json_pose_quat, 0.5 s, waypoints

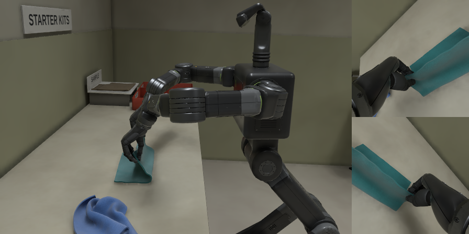R 478 -115 103, -21 -3 -98, 97 11 -21, 0, tips 14 41 125, 21 53 126, 4 52 126, -12 47 122, -27 49 109. L 471 123 98, -20 0 -98, -98 -1 20, 0, tips 15 -39 125, 25 -51 126, 5 -52 127, -12 -47 121, -27 -49 109. Base. Camera 320 1231 602, 1 -96 -29, -100 -2 4
{"right": {"position": [0.478, -0.115, 0.103], "rotation": [0.069, -0.662, -0.742, 0.080], "gripper": 0.000, "thumb": [0.014, 0.041, 0.125], "index": [0.021, 0.053, 0.126], "middle": [0.004, 0.052, 0.126], "ring": [-0.012, 0.047, 0.122], "little": [-0.027, 0.049, 0.109]}, "left": {"position": [0.471, 0.123, 0.098], "rotation": [0.072, 0.708, -0.699, -0.073], "gripper": 0.000, "thumb": [0.015, -0.039, 0.125], "index": [0.025, -0.051, 0.126], "middle": [0.005, -0.052, 0.127], "ring": [-0.012, -0.047, 0.121], "little": [-0.027, -0.049, 0.109]}, "base": [0.000, 0.000, 0.000]}

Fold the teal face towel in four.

{"right": {"position": [0.516, -0.115, 0.071], "rotation": [0.110, -0.656, -0.736, 0.125], "thumb": [0.017, 0.065, 0.115], "index": [0.019, 0.038, 0.120], "middle": [0.005, 0.044, 0.122], "little": [-0.027, 0.050, 0.109]}, "left": {"position": [0.504, 0.124, 0.067], "rotation": [0.115, 0.701, -0.694, -0.116], "thumb": [0.017, -0.063, 0.114], "index": [0.020, -0.037, 0.120], "middle": [0.005, -0.043, 0.122]}}
